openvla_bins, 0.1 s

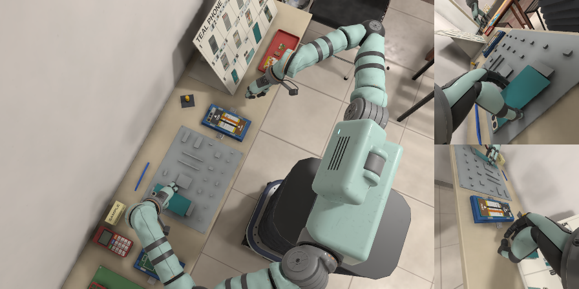R 138 -170 1297, 0 30 95, -98 20 -6, 0, tips 14 31 90, 15 48 92, 5 37 62. L -163 186 1245, 0 29 96, -46 85 -26, 58, tips 13 -3 105, 20 -73 105, 5 -73 105. Base. Camera 1257, 0 -29 -96

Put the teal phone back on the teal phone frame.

128 128 128 128 128 128 0 128 128 128 128 128 128 128 128 128 128 128 128 128 128 128 134 128 128 128 128 127 128 128 127 128 128 128 128
